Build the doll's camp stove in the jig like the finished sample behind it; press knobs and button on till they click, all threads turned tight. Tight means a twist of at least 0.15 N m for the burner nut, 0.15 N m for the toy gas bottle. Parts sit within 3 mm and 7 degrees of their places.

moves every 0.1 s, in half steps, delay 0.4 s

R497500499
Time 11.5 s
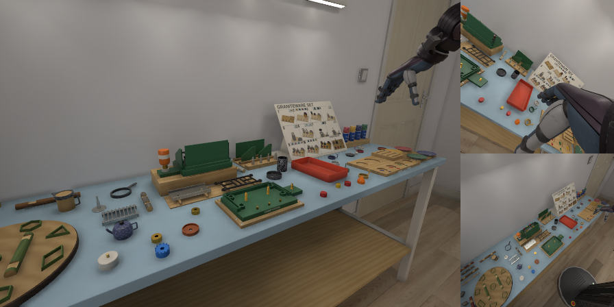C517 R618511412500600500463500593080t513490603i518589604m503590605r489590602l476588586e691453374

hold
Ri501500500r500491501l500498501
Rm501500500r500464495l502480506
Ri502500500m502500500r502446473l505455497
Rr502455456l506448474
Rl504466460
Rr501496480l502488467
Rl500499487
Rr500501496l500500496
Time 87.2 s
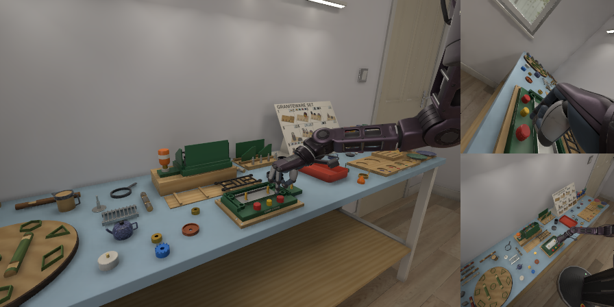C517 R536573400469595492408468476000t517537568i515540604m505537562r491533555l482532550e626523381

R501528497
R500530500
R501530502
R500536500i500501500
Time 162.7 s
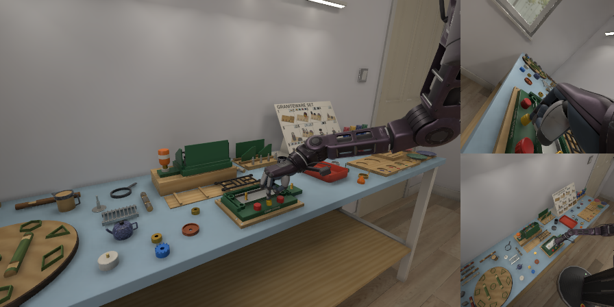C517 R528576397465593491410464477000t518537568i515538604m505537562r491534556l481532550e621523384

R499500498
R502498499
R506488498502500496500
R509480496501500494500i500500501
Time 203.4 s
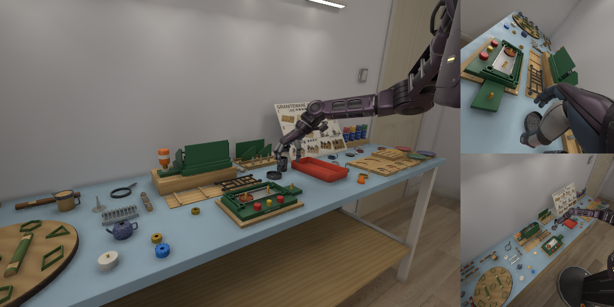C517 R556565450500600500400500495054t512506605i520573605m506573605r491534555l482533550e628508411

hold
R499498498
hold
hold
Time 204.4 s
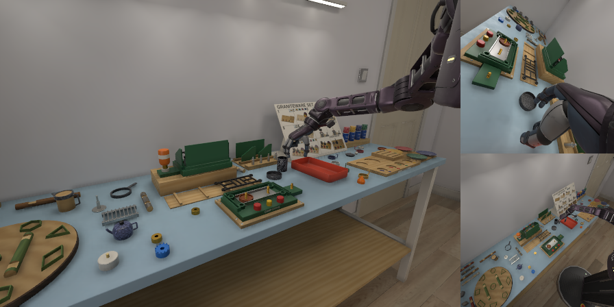C517 R566564460500600500400500499054t512506605i520573605m506573605r491534555l482533550e630505413

B483466501
B481462501
B480458501
B477453500
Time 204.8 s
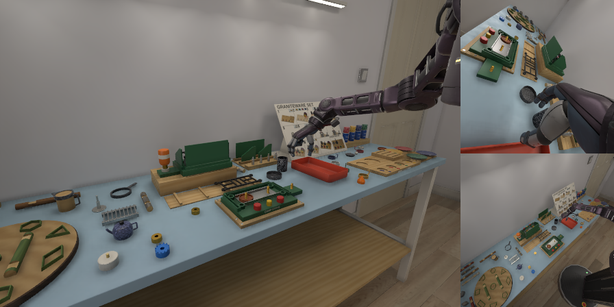C517 R573565464500600500400500499054t512506605i520573605m506573605r491534555l482533550e638506418

B476450500
B474446500
B473444501
B470440501
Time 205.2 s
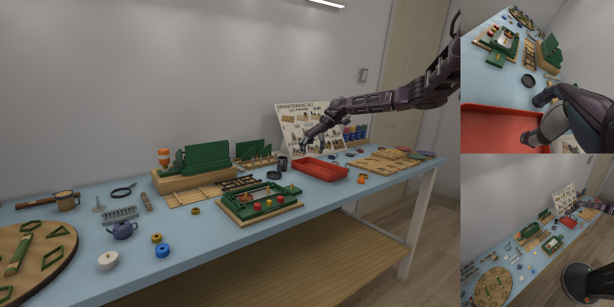C517 R587564472500600500400500499054t512506605i520573605m506573605r491534555l482533550e650505425

B470438501
B469436500
B468435500
B468435501
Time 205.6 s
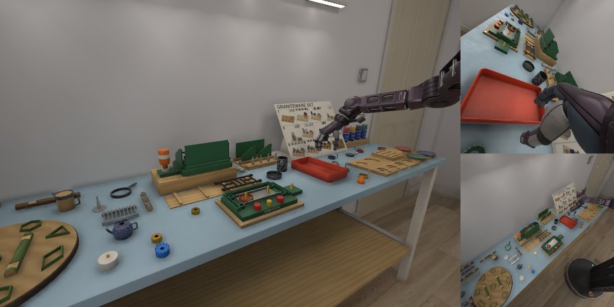C517 R607564484500600500400500499054t512506605i520573605m506573605r491534555l482533550e671505437

B468434501
B468434501
B468435500
B469437501
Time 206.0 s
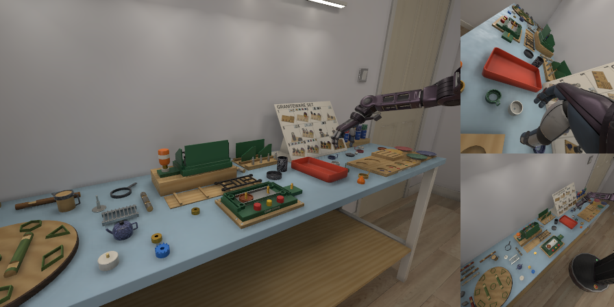C517 R632565498500600500400500499054t512506605i520573605m506573605r491534555l482533550e696505451

B470438501
B471439501
B472443500
B473446500
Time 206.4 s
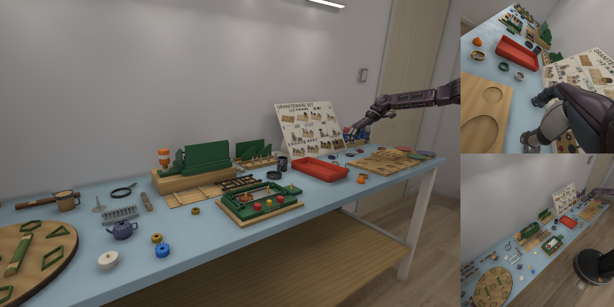C517 R658565512500600500400500498054t512506605i520573605m506573605r491534555l482533550e721505466

B475449500
B477452501
B478455501
B480460501
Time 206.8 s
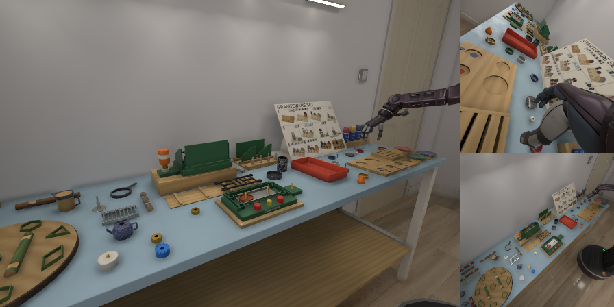C517 R682565526500600500400500498054t512506605i520573605m506573605r491534555l482533550e745505479

B483465500
B485469500
B488474500
B490480500
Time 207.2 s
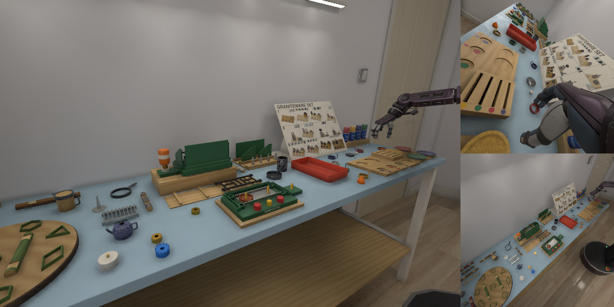C517 R700564537500600500400500498054t512506605i520573605m506573605r491534555l482533550e764505491

B493486500
B495491500
hold
hold
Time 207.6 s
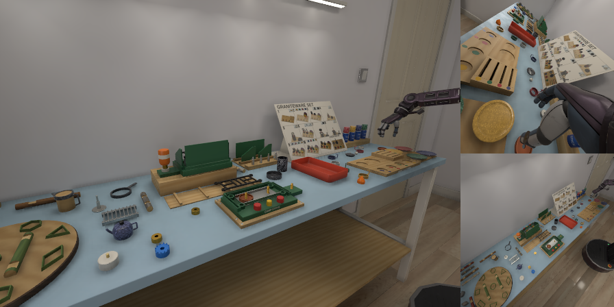C517 R713564544500600500400500498054t512506605i520573605m506573605r491534555l482533550e777505498

hold
hold
hold
hold
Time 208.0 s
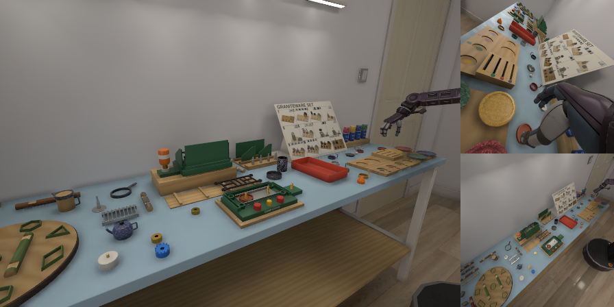C517 R717564547500600500400500498054t512506605i520573605m506573605r491534555l482533550e781505500

R498510508
R497522524500502500500
R495540539500504500500
R495550547503506501500
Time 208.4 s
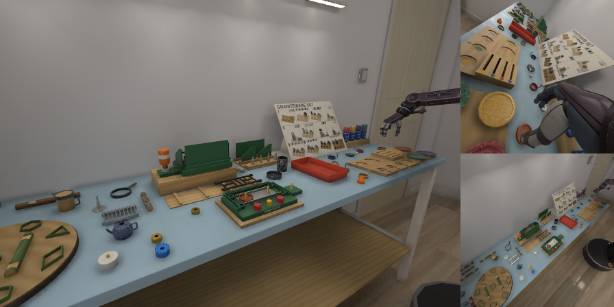C517 R717564547500600500400500498054t512506605i520573605m506573605r491534555l482533550e781505500

R495546535
R496534519502504499500
R499516506
hold
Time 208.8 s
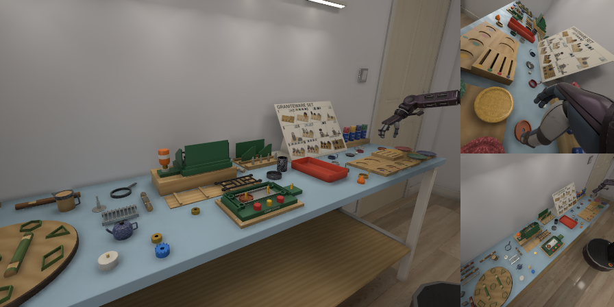C517 R717568551500600499400500499054t512506605i520573605m506573605r491534555l482533550e776508501

hold
hold
hold
hold
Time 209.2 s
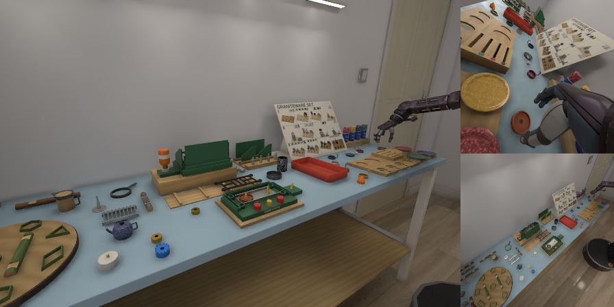C517 R716575556500600500400500502054t512506605i520573605m506573605r491534555l482533550e766511501

hold
R499508498
R498522497
R498536497
R498544497
R498538497
R499530496
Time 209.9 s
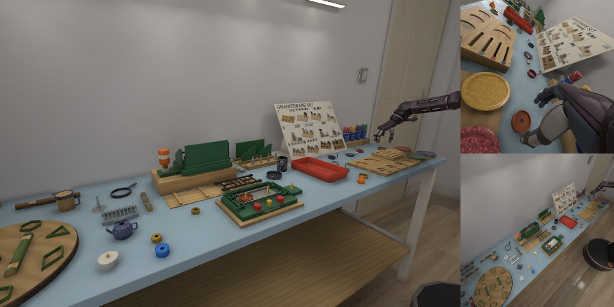C517 R716576556500600500400500502054t512506605i520573605m506573605r491534555l482533550e766511501

hold
hold
R501498497
Rt500504500i500495500m500495500
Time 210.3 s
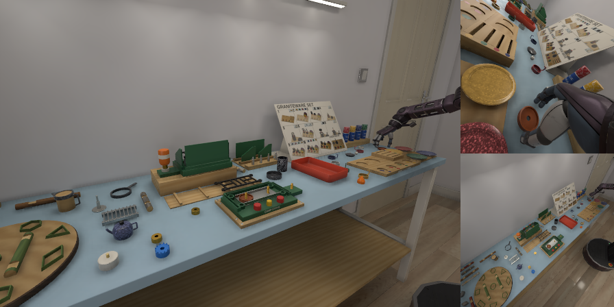C517 R716583556500600500400500502054t512506605i520573605m506573605r491534555l482533550e759513501

hold
Rt500504500m500495500
Rt500504500i500495500m500495500
Rt500504500i500495500m500495500
Rt500504500i500495500m500495500
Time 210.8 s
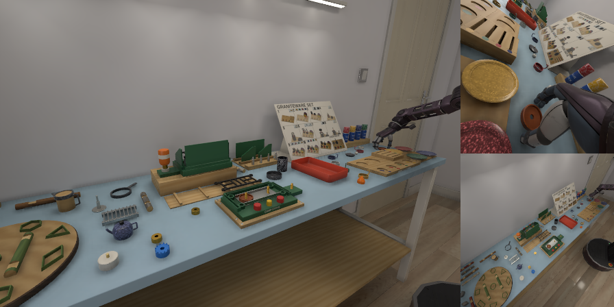C517 R716585556500600500400500502053t512506605i520572605m506572605r491534555l482533550e757513501

Rt500504500i500495500m500495500
Rt500499500i500500499m500495500
Rt500503499i500498499m500498499
Rt501511498i499495499m500496498r500500499l501500499
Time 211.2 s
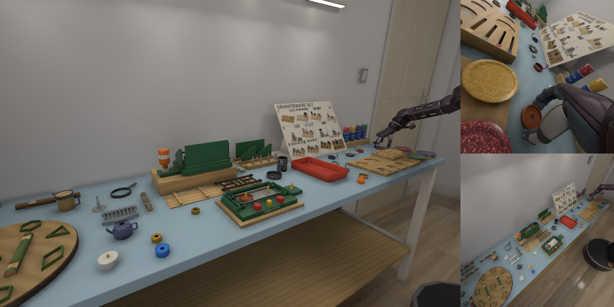C517 R716585556500600500400500502041t513511605i520565605m506565605r491534555l482533550e757513501

Rt501518497i499492499m500494498r500500497l501500498
Rt501514499i499494500m500495499
Rt501513498i499493499m500494499l501500498
Ri499492499r500500498l501500498
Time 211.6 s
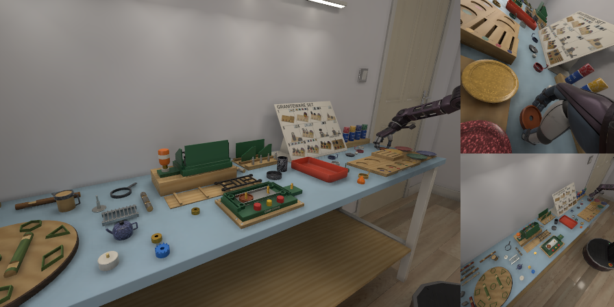C517 R716585556500600500400500502039t513511604i520563605m506563605r491534555l482533549e757513501

Rr500500498
hold
Rr500500498l500500498
hold
R501496497
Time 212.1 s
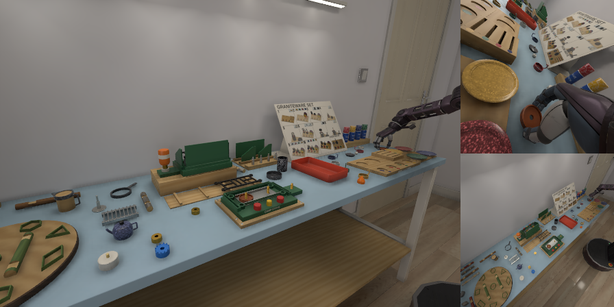C517 R716585556500600500400500502037t513513604i520563605m506563605r491534552l483533547e757513501

R501490497i500493499r500501498l500501499
R501474497
R501454497
R500436493500498500500
R502426489500496500500
R506430469500490500500r500501499l500501499
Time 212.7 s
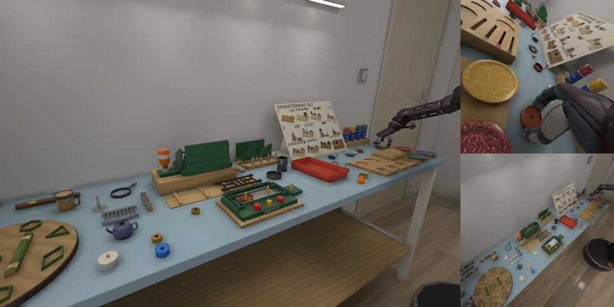C517 R716585556500600500400500502037t513513604i520563605m506563605r492534549l482533544e759513501

R511442444499480503500t501515498i499492499m499493498
R516458417498470501500t501517497i499491498m499492498e583472487
R520470402498464501500t501519497i499490498m499491498r500501499
R519480407500466500500
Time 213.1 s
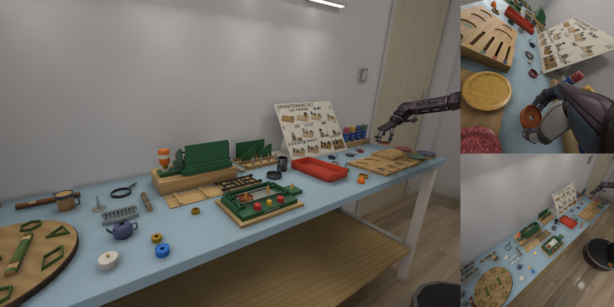C517 R716575555500600500400500501037t513513604i520563605m506563605r492535548l482534544e767511501

R514486428500474500500m500492498
R508492456498484501500
R503496479
R500498493
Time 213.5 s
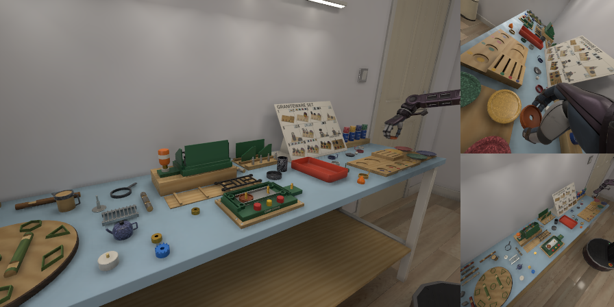C517 R720566540500600500402500482037t512513604i520563605m505562605r492536547l482535543e786504498

hold
hold
B501501500
B502504500
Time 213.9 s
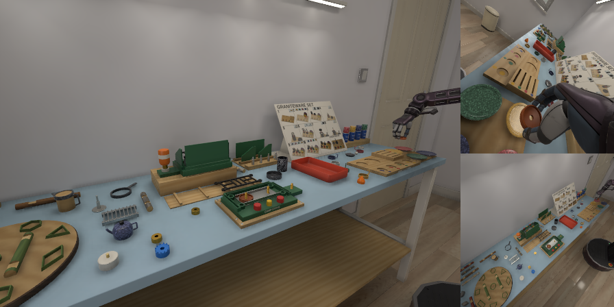C517 R721564532500600500404500472037t512513604i521563605m505562605r492536547l482535543e789503498

B504509500
B507514500
B510520500
B512525500
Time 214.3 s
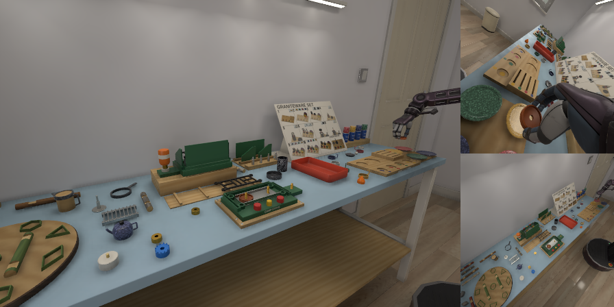C517 R721564532499600500404499472037t512513604i521563605m505562605r492536547l482535543e789503498

B514529500
B516533500
B519538500
B521542501
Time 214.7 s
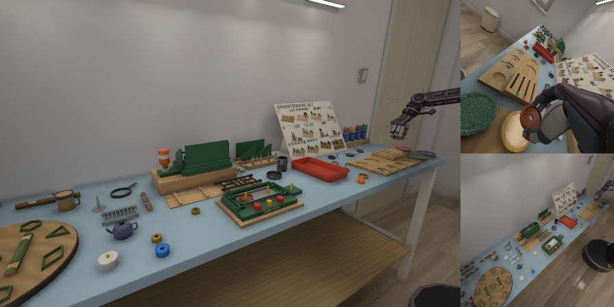C517 R713564528499600500404499472037t512513604i521563605m505562605r492536547l482535543e781503493

B523546501
B524549500
B526553500
B528557500
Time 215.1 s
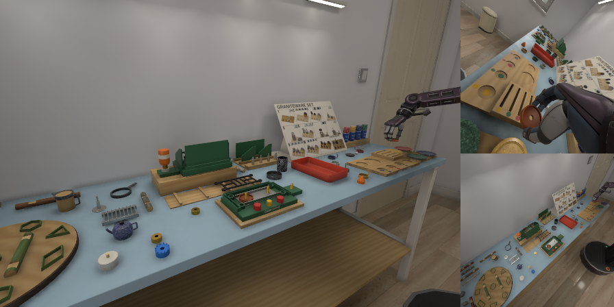C517 R701564521499600500404499472037t512513604i521563605m505562605r492536547l482535543e771503487

B529560500
B530561500
B531564501
B533567501
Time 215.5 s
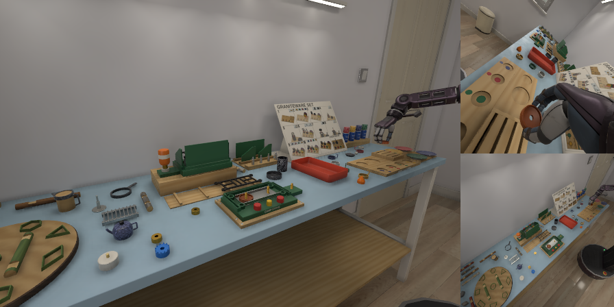C517 R681564509499600500404499472037t512513604i521563605m505562605r492536547l482535543e752503476

B534569500
B535569500
B535570500
B535571501
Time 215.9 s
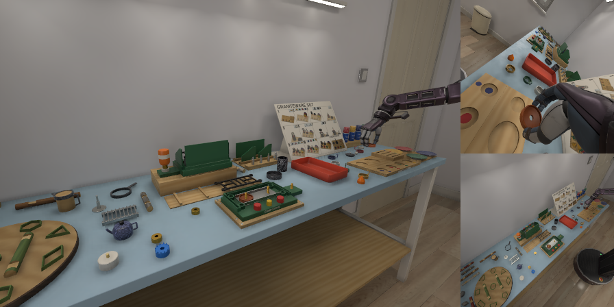C517 R656564495499600500404499472037t512513604i521563605m505562605r492536547l482535543e727503462

Rt503519497i498490498 B535572500
B535571500
B535571500
B534570501
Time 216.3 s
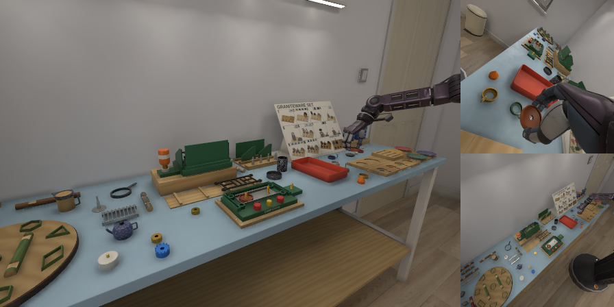C517 R625564477499600500404499472037t512513604i521563605m505562605r492536547l482535543e692503443

B533568501
Rt500519497 B533567500
B532565500
B531563500
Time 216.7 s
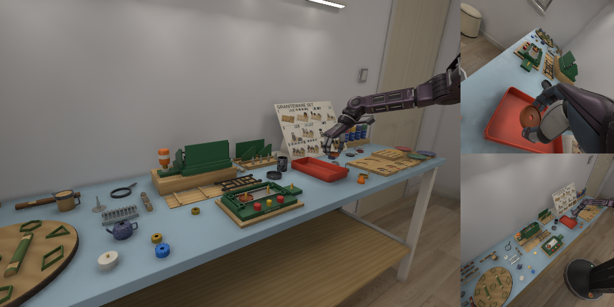C517 R600564463499600500404499472037t514513605i520563605m505562605r492536547l482535543e671503431

B530560501
B529558500
B527554500
B525551500
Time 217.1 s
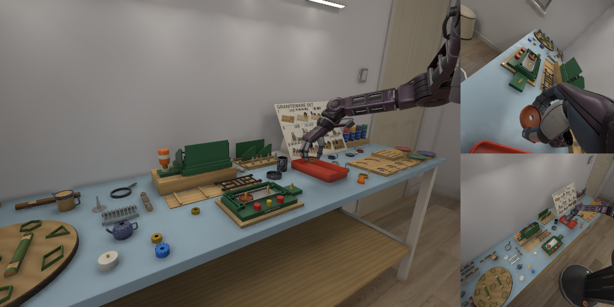C517 R573564448499600500404499472037t513513605i520563605m505562605r492536547l482535543e644503415

B523547501
B521543500
B519539500
B517536500
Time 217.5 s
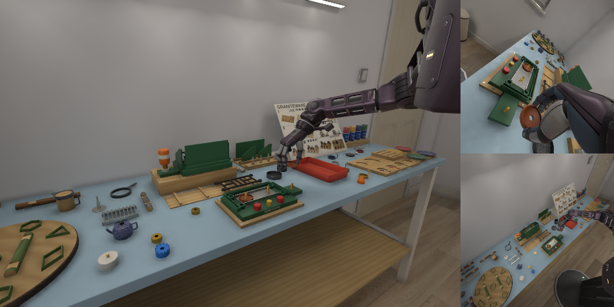C517 R551564435500600500404499472037t513513605i520563605m505562605r492536547l482535543e621503402

B515531501
B513526500
B511521500
B508516500
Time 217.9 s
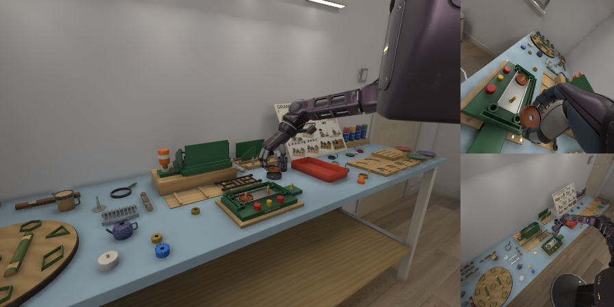C517 R532564424500600500404499472037t513513605i520563605m505562605r492536547l482535543e600503390

B505511500
B503506500
hold
hold
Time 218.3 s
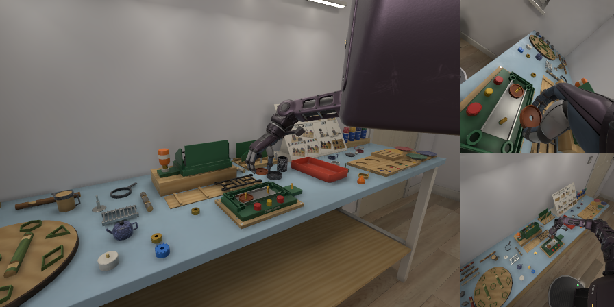C517 R524564419500600500404500472037t513513605i520563605m505562605r492536547l482535543e593503386

hold
R510506490t500519496
R521512481500502500500
R534526472502504499500
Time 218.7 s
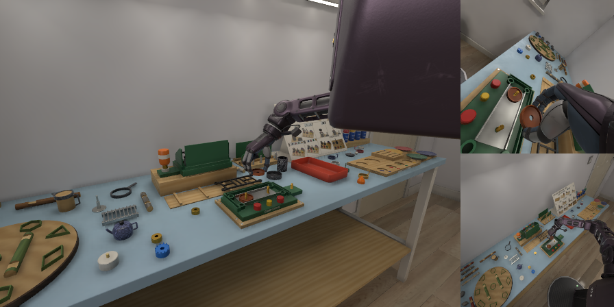C517 R522564418499600500404499472037t513513605i520563605m505562605r492536547l482535543e590503384

R539532471502506499500
R533534477
R519524485
R505514494
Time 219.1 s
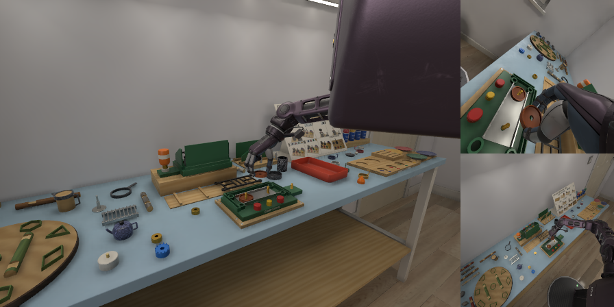C517 R525566417499600500404499472037t512513605i520563605m505562605r492536547l482535543e592503383

hold
hold
hold
hold
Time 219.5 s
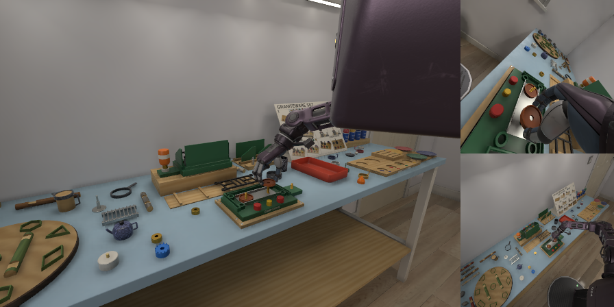C517 R530571413500600500403500474037t511513605i520563605m505562605r492536547l482535543e597503380

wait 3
Rt503518497i499489498
hold
hold
R497500499
R497502499
R497508499
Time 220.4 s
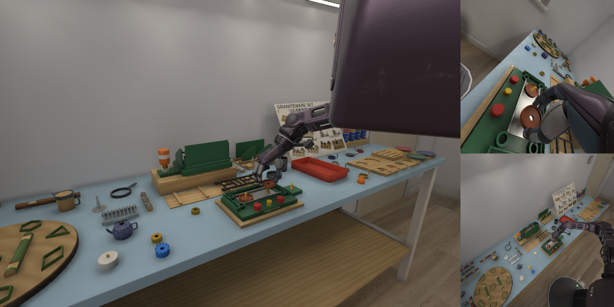C517 R530572413500600500403500474037t512513605i520563605m505562605r492536547l482535543e596503380

R499512498
R499512498
R499508498t501519497m500493498
R499504498
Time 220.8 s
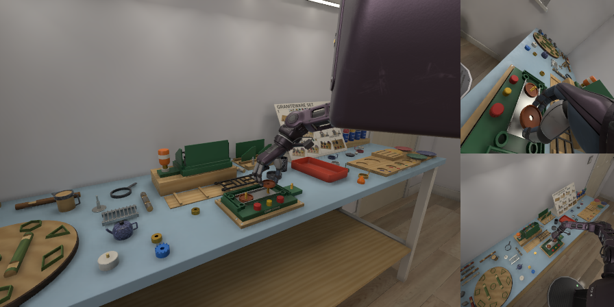C517 R530572413500600500403500474037t513513605i520563605m505562605r492536547l482535543e596504380

R499502498
hold
hold
hold
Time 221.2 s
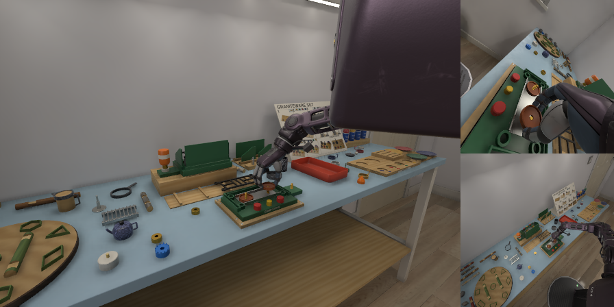C517 R530574413500600500403500474037t513513605i520563605m505562605r492536547l482535543e595505379

R499502498
R499508498
R499516498
R498520497
R498518497
R499514498t500514498i499492499m500495499
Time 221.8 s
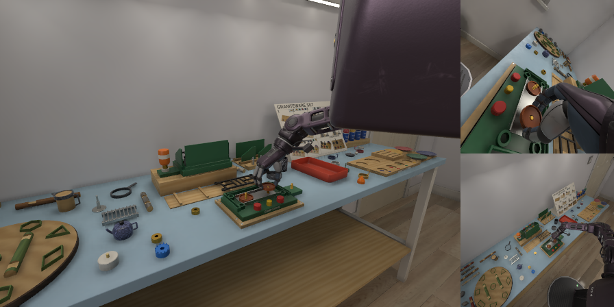C517 R530575413500600500403500474037t512513605i520563605m505562605r492536547l482535543e595505379

Rt500505500i500497500m500498500
Rt500499500i500501500m500501500
Rt501497500i500503500m500503500
Rt501495500i500505500m500505500
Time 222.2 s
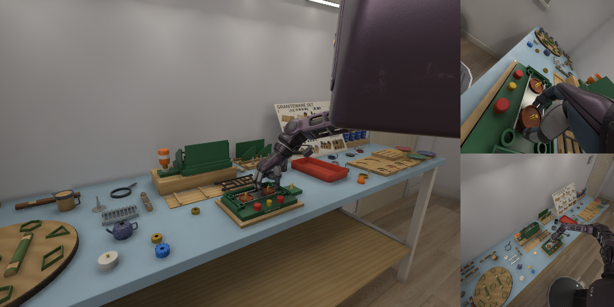C517 R530578413500600500403500474037t512512605i520562605m505562605r492536547l482535543e594508378

Ri500507500m500508500r500499504l500500502
Rt500498500i500505500m500506500r500499503l500499503
Rm500503500r500498506l500498505
Rt500501500r500500503l500499503
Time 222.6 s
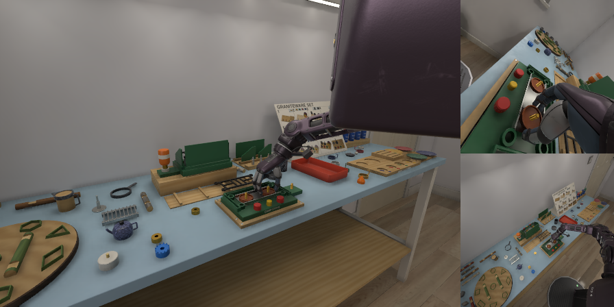C517 R530579413500600500403500474043t512509605i520566605m505565606r492536547l482535543e593509378

Rr500500503l500500503
Rr500500502
hold
Rl501500501
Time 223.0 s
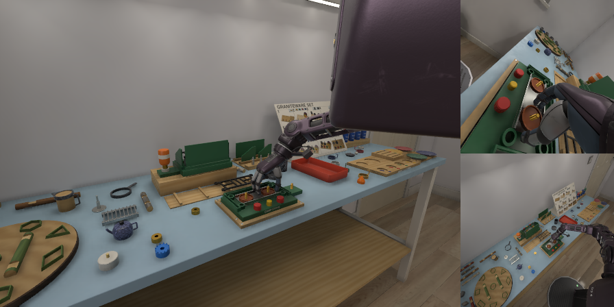C517 R530579413500600500403500474050t513507605i520570605m505571606r492534552l482533547e594509378

Rr500499502l501499501
R496492498l500500501
R495480496r500500501l500500501
R485464489t500503500i500496500m500496500
R466452472500498500500
R444454453500494500500
R424468435500492500500t500500499i500499500
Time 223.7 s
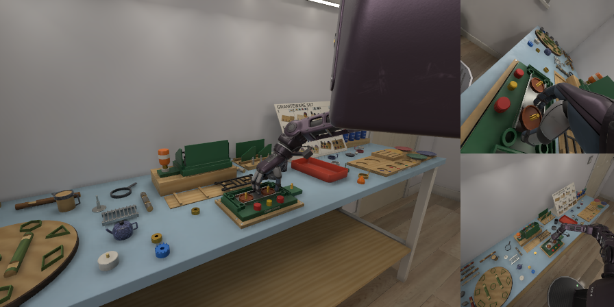C517 R530579413500600500403500474050t513508605i520570605m505570606r492534555l482533550e594508378

R411480425500492500500t500505499i500497500m500497499r500500499l500500499
R404486420498492501500t500502500i500500499m500500499r499500500l500499500
R402490419498490501500t500501500i500501500
R402492419498490501500i500501500
